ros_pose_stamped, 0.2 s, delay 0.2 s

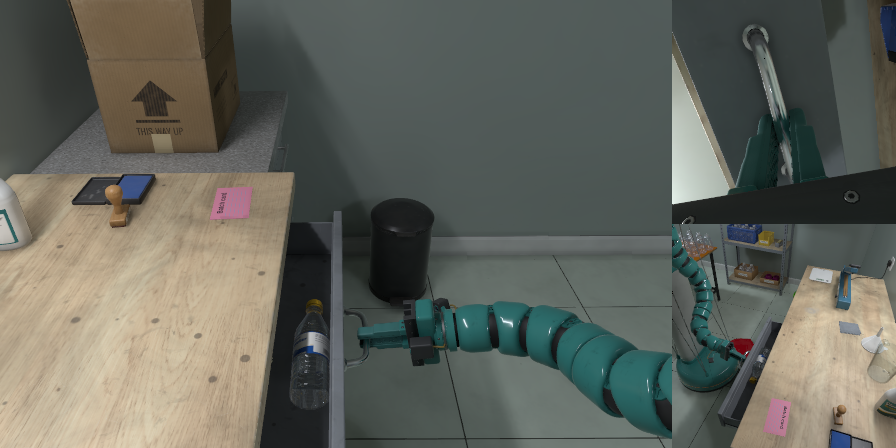R 554 -376 798, 97 -10 -21, -21 1 -98, 11. Camera 599 274 1456, 1 -84 -55, -100 0 -1
pose: {position: {x: 0.5545, y: -0.3765, z: 0.7981}, orientation: {x: -0.525, y: 0.572, z: -0.469, w: 0.420}}
gripper: {position: 0.0111}

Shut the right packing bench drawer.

pose: {position: {x: 0.6184, y: -0.3779, z: 0.7985}, orientation: {x: -0.529, y: 0.569, z: -0.470, w: 0.420}}
gripper: {position: 0.0000}
